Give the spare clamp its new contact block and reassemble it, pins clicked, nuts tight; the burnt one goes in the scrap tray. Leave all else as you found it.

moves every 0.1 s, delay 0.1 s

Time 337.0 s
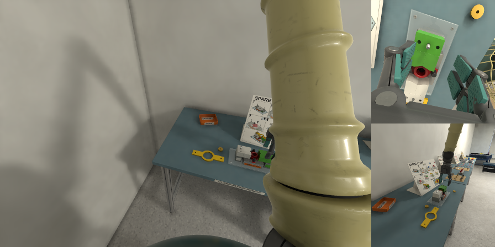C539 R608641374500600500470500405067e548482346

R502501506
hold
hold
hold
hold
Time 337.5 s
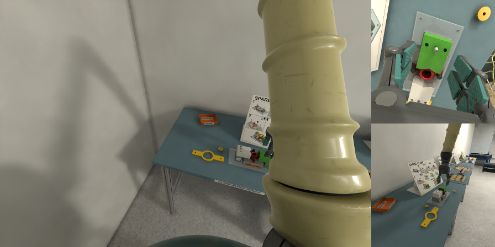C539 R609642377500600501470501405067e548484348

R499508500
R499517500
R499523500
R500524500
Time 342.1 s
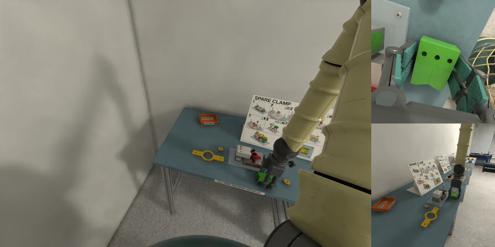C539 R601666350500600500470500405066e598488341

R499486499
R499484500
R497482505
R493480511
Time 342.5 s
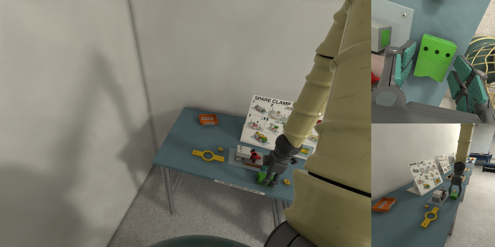C539 R601660350500600501470501405066e589484341

R487478521
R482477530
R480478535
R479480537
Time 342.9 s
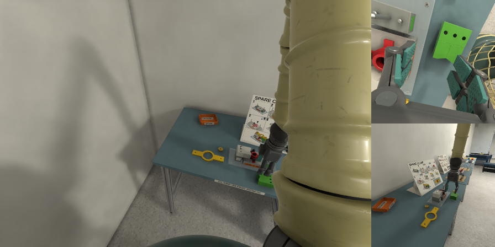C539 R596650360500600501470501405066e560480344

R480482538
R480484538
R480487535
R483490531
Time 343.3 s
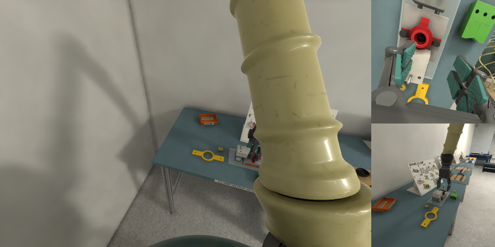C539 R587643377500600501470501405066e532483345

R488496522
R493500513e488507503
R497501505e494504503
R499500501e500500501
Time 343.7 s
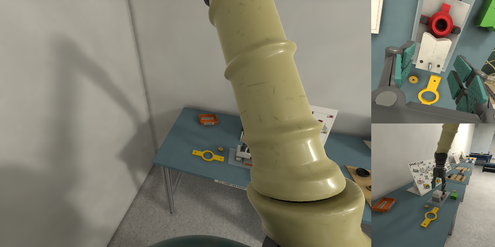C539 R582641385500600501470501405066e522487346

Re503499500
hold
hold
hold
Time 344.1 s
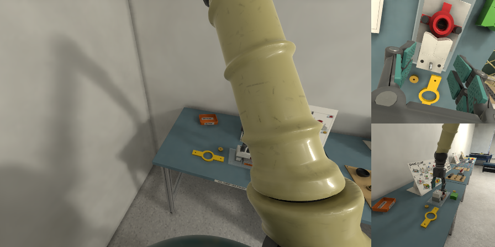C539 R582642385500600501470501405066e521487347

R500508500
R500516500
R501523500
R500524500
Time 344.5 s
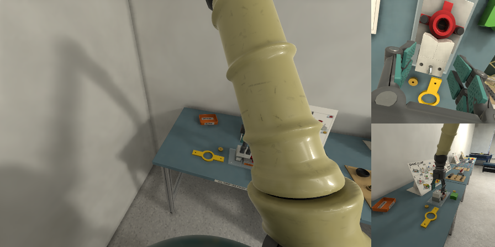C539 R582646385500600501470501405066e524489349

R500519499
R499512500500500500500
R499506500
hold
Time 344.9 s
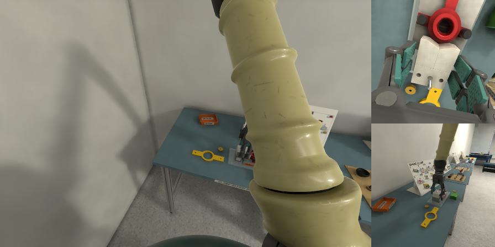C539 R582654385500600500470500405066e529492354

hold
R500499499500500500481
hold
hold
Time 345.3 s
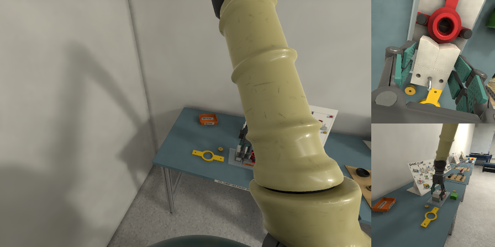C539 R582654385500600500470500405060e529493354

hold
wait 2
R500497500500500500490
R500494500
R499489500
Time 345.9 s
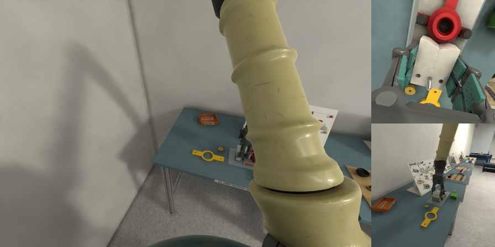C539 R582654385500600500470500405054e529493354

R499484500
R500479500
R500475499
R500473499
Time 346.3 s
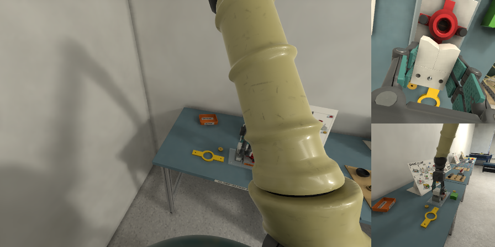C539 R582647385500600500470500405054e526489350

R499474497
R493487484e488490485
R488503468
R485517459
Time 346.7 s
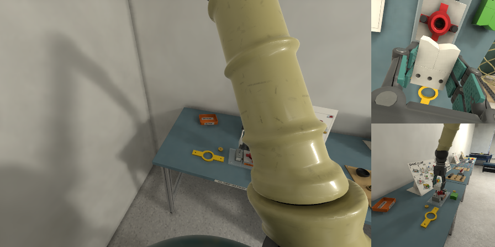C539 R581638382500600501470500405054e520484343

R485526457
R486535460e545497509
R488539466e552506517
R492538478e554513521
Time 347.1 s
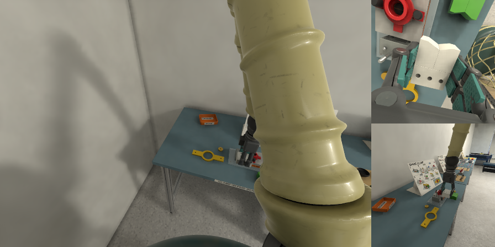C539 R575649365500600501470501405054e533481343

R496533489e545518522
R498523496e521518518
R499514499e502514513
R499508499e488511509
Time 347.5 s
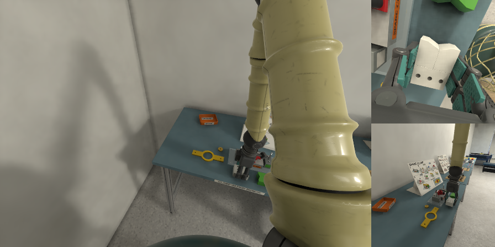C539 R573663358500600500470500405054e550488352

R499504499e484508507
R500502500e488505504
Re496502502
hold
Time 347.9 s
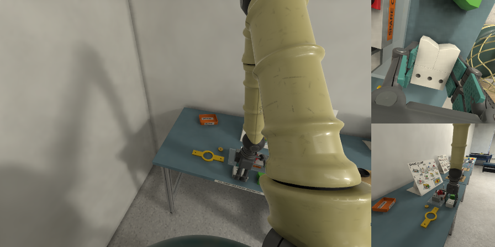C539 R573666359500600500470500405054e545491355

hold
R500500500500500500500
hold
hold
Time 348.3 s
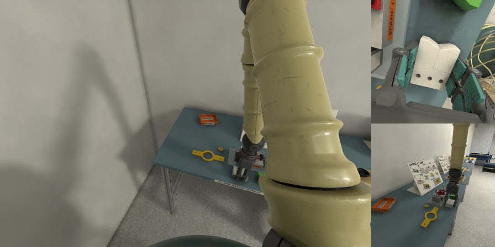C539 R573666358501600500470500405054e544491355

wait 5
R500500500500500500512
hold
hold
hold
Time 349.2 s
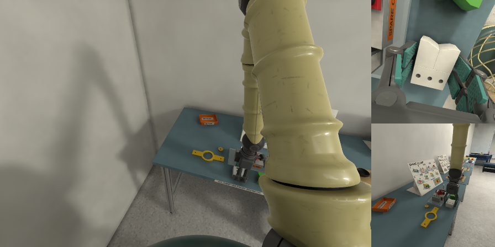C539 R573666359501600500470500405066e544491355

R499498499
R499495500
R500490500
R500486500
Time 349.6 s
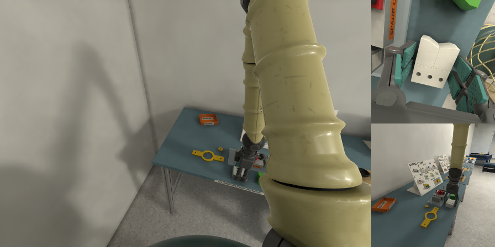C539 R573665359501600500470500405066e545490354

R500482500500499500500
R502479501500494500500
R505479503500486500460
R512483506500471500460
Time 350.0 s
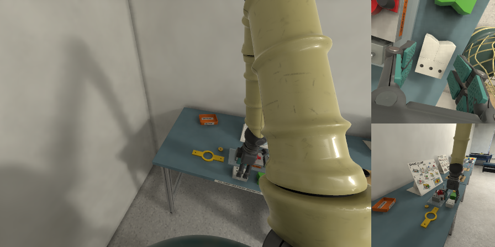C539 R574656359500600500476501403066e541485348

R518486509500459500462
R522489511500453500500
R521490511500452499500
R520491511500452499500e524494493
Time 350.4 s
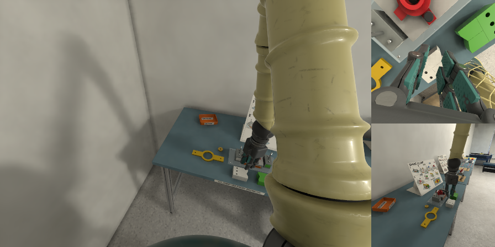C539 R581651363500600501536501407025e546480344

R519491511500453499500e523494493
R518493510500456499500e523495494
R516494508500462499500e522496494
R511496506500473499500e515497495
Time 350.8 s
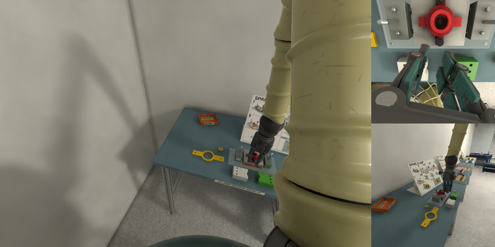C539 R589648367500600500587500450025e557477341

R506497504500484500500e509499497
R502498501500493500500
hold
hold
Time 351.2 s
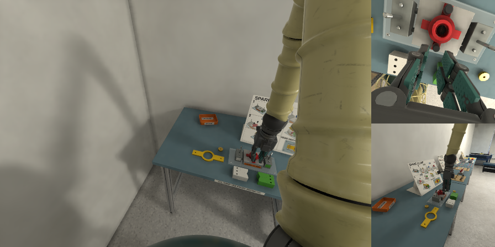C539 R592646369500600500595500470025e562476339

R500501500
R500506500
R500512500
R500517500
R500518500
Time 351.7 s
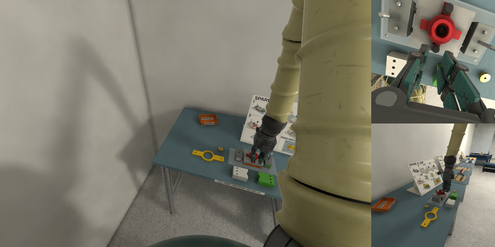C539 R592649369500600500595500469025e564478341

R500514500
R499509499
R499504499
hold
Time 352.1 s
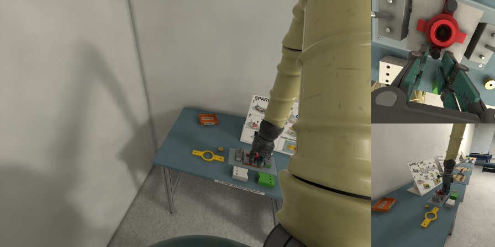C539 R592655369500600500595500469025e568482345

hold
R499500500500499500484
hold
hold
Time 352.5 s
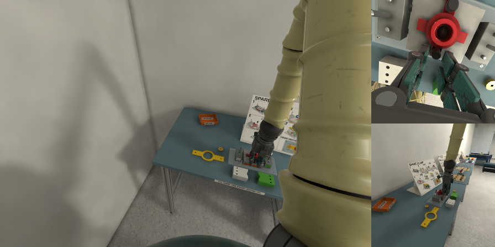C539 R592656369500600500595500470023e569482345

R500499500
hold
hold
R500497500501500500490
R500494500
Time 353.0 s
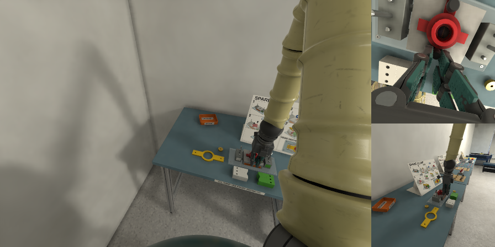C539 R592656369500600500595500470013e569482345

R500490500
R499487500
R499484500
R500485500500500499500
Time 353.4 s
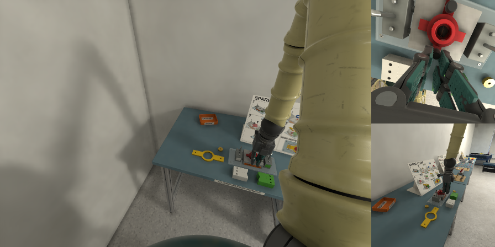C539 R592652369500600501595500470013e568480343

R500486500
R498488499
R491491496
R481497492
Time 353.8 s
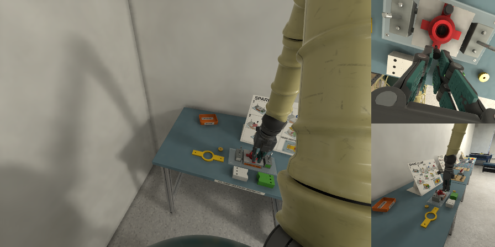C539 R591647368500600501595500470013e563476339

R470505489
R462511487
R460514486
R465513488500500501500
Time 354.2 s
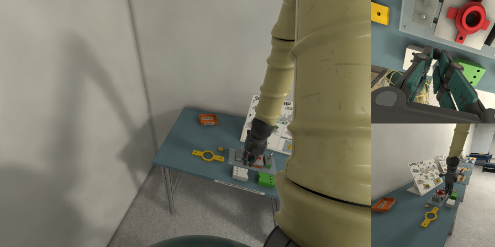C539 R578649364501600500595499470013e557476339

R475509491
R484506494
R493503497
hold
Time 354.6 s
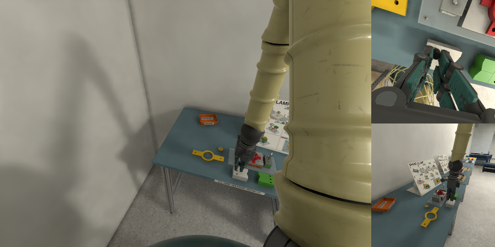C539 R568653360501600500595500470013e556477341

hold
R500503499
R499506498
R500506499
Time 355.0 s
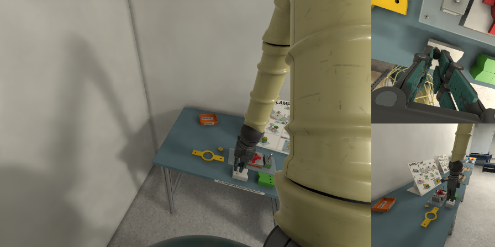C539 R568654360500600500595500470013e557478342

R500504500
R500505500
R499506500
R500506500
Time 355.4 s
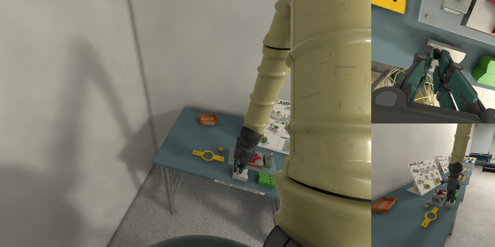C539 R569657360500600500595500470013e559480344

R500505500
R500504499
R499503499
hold
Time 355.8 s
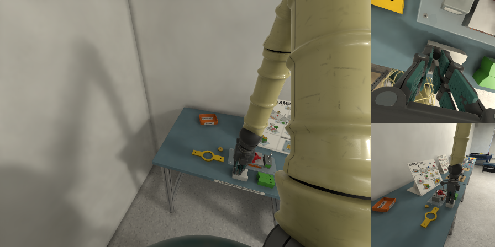C539 R569659360500600500595500470013e562482346

hold
hold
R500499500500500500511
hold
hold
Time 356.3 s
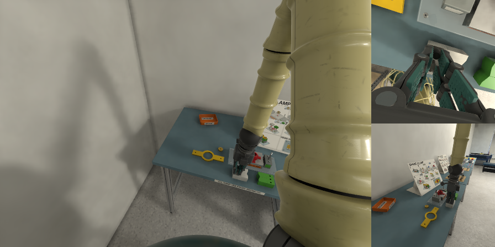C539 R568659360500600500595500470015e562482346

hold
R500497499
R500493499
R499488499
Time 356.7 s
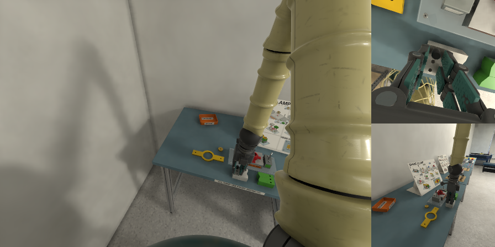C539 R568659360500600500595500470024e561482346

R499486500
R502483502
R506481506
R513481514e481490490
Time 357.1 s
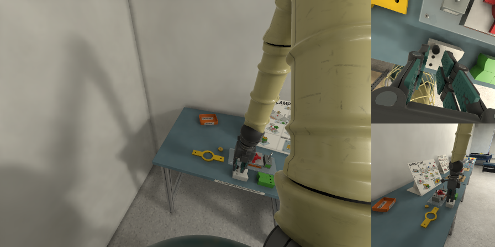C539 R569653360500600500595500470024e557477341

R523484524e484496496
R530489531e491503504
R533494535
R534497535
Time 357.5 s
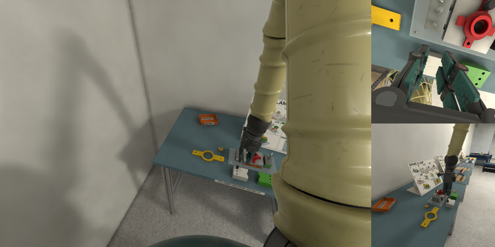C539 R578646369500600500595500470024e552475339

R534500535
R532501533
R530502530
R523502524
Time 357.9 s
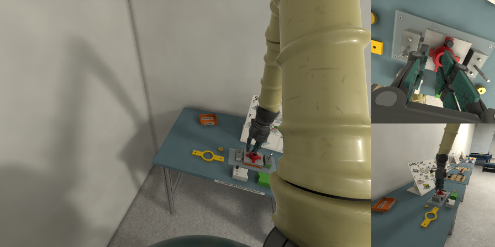C539 R592646384500600500595500470024e554481345

R515502516
R508501508
R503499503
hold
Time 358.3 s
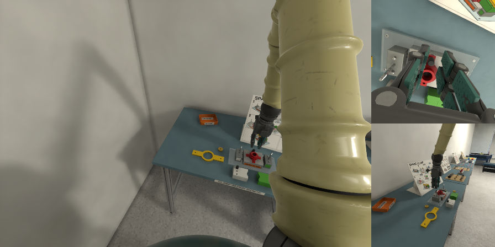C539 R599647392500600500595500470024e557485349

hold
hold
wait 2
R499499499
hold
